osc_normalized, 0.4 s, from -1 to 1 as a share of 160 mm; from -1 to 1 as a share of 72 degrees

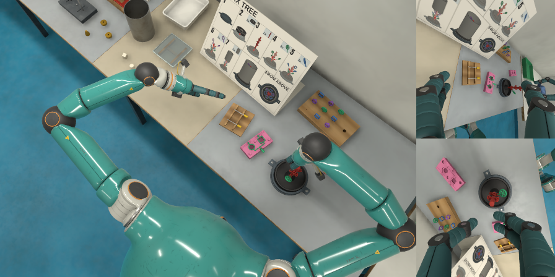R 453 -163 204, 18 -4 -98, -80 58 -17, 28, tips 0 -23 146, 12 21 146, -12 22 146. L 519 210 199, 39 -68 -62, -14 -71 69, 126, tips 0 73 146, 12 -71 147, -12 -72 147. Base. Camera 67 -38 1236, 28 16 -95, 46 -89 -1

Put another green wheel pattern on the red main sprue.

[0.536, -0.021, -0.068, -0.232, -0.123, 0.485, 0.56, 0.000, 0.000, 0.000, 0.000, 0.000, 0.000, 0.000, 0.000, 0.000, 0.000, 0.000, 0.000, 0.000, 0.000, 0.000, -1.00, 0.000, 0.000, 0.000, 0.000, 0.000, 0.000, 0.000, 0.000, 0.000, 0.000, 0.000, 0.000]
